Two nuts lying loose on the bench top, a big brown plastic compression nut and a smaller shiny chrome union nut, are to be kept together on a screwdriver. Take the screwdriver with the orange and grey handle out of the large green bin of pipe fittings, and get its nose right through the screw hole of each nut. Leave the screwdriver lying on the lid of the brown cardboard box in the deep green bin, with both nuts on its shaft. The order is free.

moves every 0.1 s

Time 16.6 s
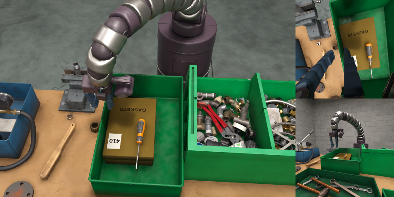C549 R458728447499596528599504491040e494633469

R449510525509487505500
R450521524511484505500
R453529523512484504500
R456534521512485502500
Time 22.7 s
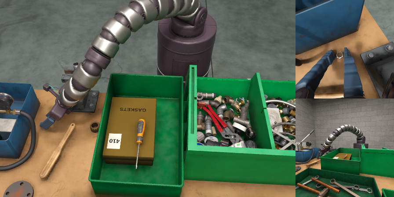C549 R387773464443580518530500596040e466669477

R499502500
R501498501
hold
hold
hold
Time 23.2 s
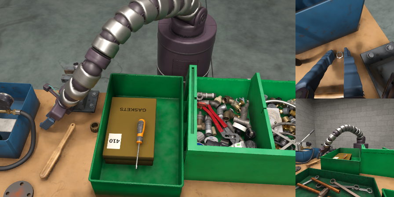C549 R387773464443580517529500596040e466669477

hold
hold
R500498501500500500460
hold
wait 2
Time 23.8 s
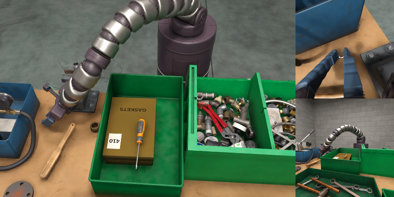C549 R386773465443580518529500596024e466669477

hold
hold
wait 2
R502488500
R504478499499500501500
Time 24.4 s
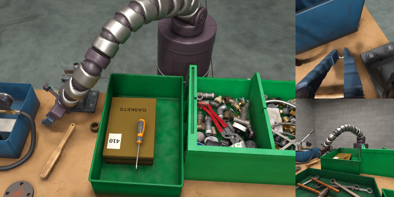C549 R387772464443580517529500596024e467668477

R509469495495502501500
R515465489491504500500
R526465480485506500500
R535469473479508500500
